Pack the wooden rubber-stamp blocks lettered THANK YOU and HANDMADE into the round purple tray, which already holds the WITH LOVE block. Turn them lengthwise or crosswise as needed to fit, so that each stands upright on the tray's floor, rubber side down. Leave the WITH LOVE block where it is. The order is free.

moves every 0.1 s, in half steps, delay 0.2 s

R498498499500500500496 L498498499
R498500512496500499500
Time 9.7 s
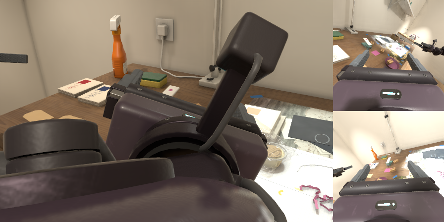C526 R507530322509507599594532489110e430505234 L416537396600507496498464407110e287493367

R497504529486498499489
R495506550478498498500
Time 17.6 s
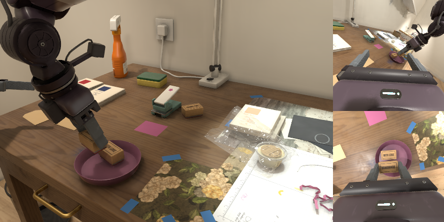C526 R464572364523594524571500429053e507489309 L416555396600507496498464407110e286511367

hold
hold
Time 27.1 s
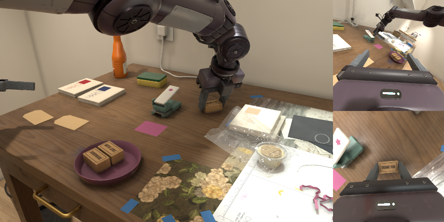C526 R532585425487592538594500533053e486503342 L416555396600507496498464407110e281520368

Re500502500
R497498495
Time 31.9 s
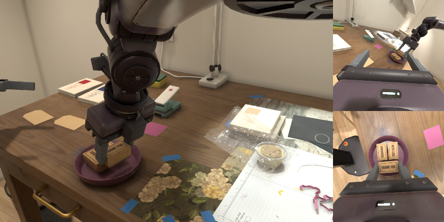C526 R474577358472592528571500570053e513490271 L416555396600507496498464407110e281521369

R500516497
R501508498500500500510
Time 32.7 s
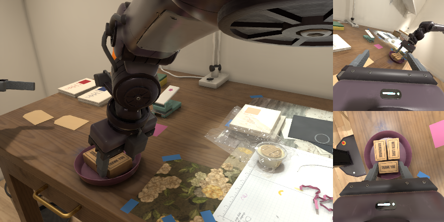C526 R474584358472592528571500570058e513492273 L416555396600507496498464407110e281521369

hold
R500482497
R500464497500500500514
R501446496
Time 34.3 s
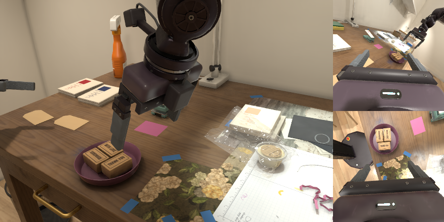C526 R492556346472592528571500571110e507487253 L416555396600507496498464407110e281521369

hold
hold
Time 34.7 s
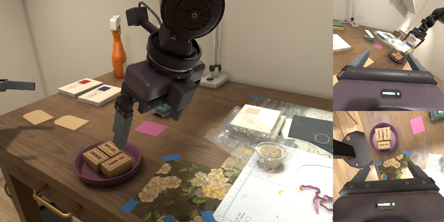C526 R493556346472592528571500571110e507487253 L416555396600507496498464407110e281521369

hold
hold
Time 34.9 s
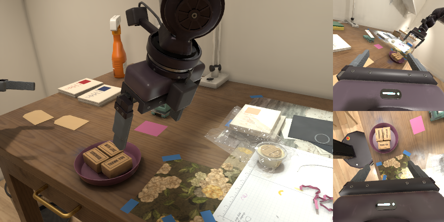C526 R493556346472592528571500571110e507487253 L416555396600507496498464407110e281521369

hold
hold
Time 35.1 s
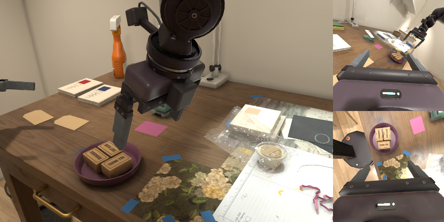C526 R493556346472592528571500571110e507487253 L416555396600507496498464407110e281521369

done
